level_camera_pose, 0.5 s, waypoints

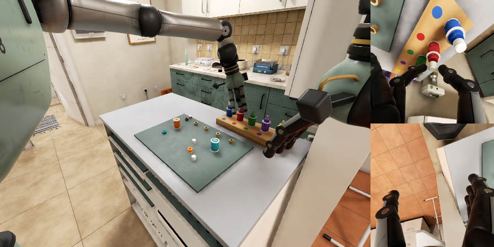R 183 178 161, 0 100 0, -44 0 90, 126, tips 0 -75 145, 23 74 147, 0 74 147, -23 74 147. L 238 304 696, 31 94 -13, 32 2 95, 21, tips 0 21 145, 23 -100 132, 0 -18 147, -23 -102 129. Base. Camera 422, -3 49 87, 100 5 0
R546544290500600500456500590126t500500500i500500500m500500500r500500500 L559576424531594487532502595021t500500500i500500500m500500500r500500500 B500500500

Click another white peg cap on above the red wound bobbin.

L559577424532594487532502595000t500493498i500497497m500510498
